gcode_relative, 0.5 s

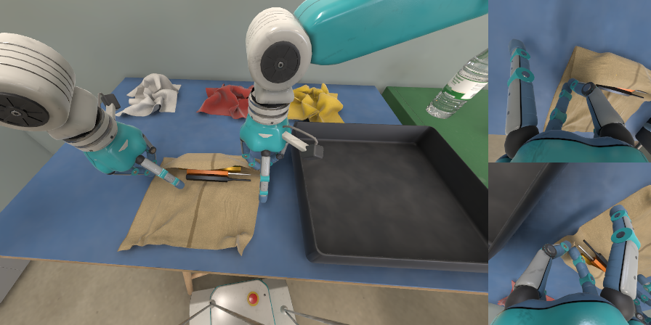R 375 -81 42, -1 0 -100, 17 99 0, 0, tips 0 -6 125, 75 0 122, 0 7 125, -85 0 118. L 398 144 39, 20 -15 -97, 78 -57 25, 0, tips 0 6 125, 81 0 120, 0 -4 127, -75 0 122. Base. Head -9 52. Camera 151 -11 343, 61 -9 -79, -15 -99 0

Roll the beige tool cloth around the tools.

T1 G91 G1 X-18.2 Y1.4 Z0.0
T2 G91 G1 X-13.6 Y4.8 Z1.7 A2.7 B3.6 C0.1 S0.0
